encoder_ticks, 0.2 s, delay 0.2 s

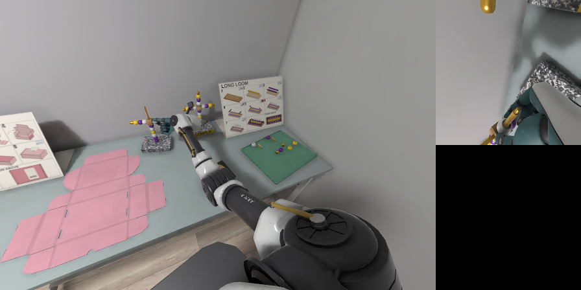R joints 48 5 64 39 -53 110, 772 -171 171, 67 73 12, 43 -25 -87, 10, tips 15 29 125, 15 65 126, 6 43 73, -10 40 65, -21 39 58. Torso joints 305. Base. Head -35 41. Camera 94 -52 628, 56 -43 -70, -58 -81 4
2598,2105,2776,2495,1443,3299,10,15,29,125,15,65,126,6,43,73,-10,40,65,-21,39,58,305,0,0,2048,1644,2518

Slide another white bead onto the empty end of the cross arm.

2598,2106,2777,2495,1443,3299,23,15,20,125,15,74,126,6,43,73,-10,40,65,-21,39,58,305,0,0,2048,1643,2518
